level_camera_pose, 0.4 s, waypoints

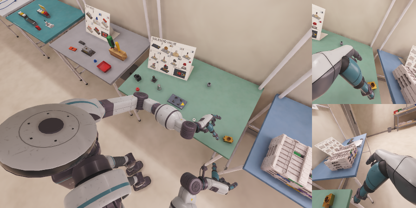R 308 990 58, 55 65 53, 69 0 -72, 85, tips 21 -14 152, 21 129 153, 8 55 93. L 321 971 340, 74 62 -24, -30 -1 -95, 85, tips 21 14 152, 21 -129 153, 9 -54 93. Base. Camera 1996, -8 87 48, 100 9 0
R577748265555565553569500428085t500500500i500500500m500500500 L580743335574562476470499405085t500500500i500500500m500500500 B500500500

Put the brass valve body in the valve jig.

R577748265555564553569500428085 L581743333574562476469500405085
